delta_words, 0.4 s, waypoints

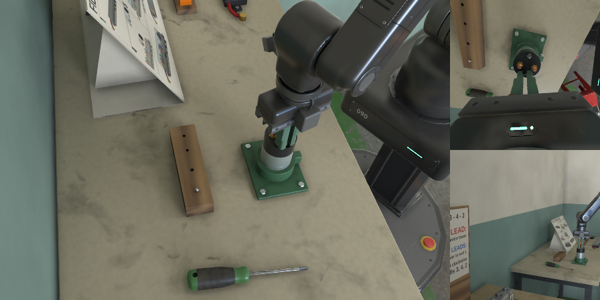R 127 610 457, 0 100 0, 87 0 49, 8. Camera 731, 3 82 58, 100 -4 0

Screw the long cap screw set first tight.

R near 1 cw 55 close 8
